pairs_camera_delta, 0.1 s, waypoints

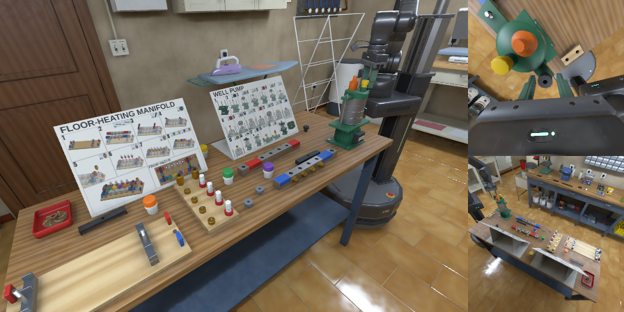R 570 -310 952, 4 85 53, -1 -53 85, 42. Base. Camera 1297, -4 -85 -52

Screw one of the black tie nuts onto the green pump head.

position x=+0 y=+0 z=+0 rotation rx=-0.1 ry=-0.4 rz=-0.2 grip=+1 | base forward=+0 left=+0 turn_left=+0.1
